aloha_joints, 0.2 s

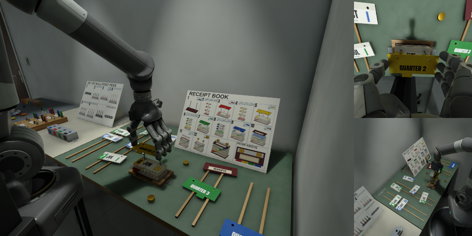R joints 48 -3 -4 131 -18 61 52, 278 -279 130, -1 -1 -100, -48 -88 2, 121, tips 0 -72 176, 30 71 179, 0 72 178, -30 72 178. Torso joints 623. Base. Camera -286 -436 449, 93 7 -35, 7 -100 -3
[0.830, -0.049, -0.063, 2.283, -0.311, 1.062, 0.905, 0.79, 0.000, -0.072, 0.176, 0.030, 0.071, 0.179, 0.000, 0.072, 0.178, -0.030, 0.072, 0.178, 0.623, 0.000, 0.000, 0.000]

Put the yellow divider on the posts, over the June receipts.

[0.830, -0.044, -0.064, 2.286, -0.300, 1.054, 0.902, 0.70, 0.000, -0.068, 0.177, 0.030, 0.069, 0.179, 0.000, 0.068, 0.179, -0.030, 0.070, 0.179, 0.623, 0.000, 0.000, 0.000]
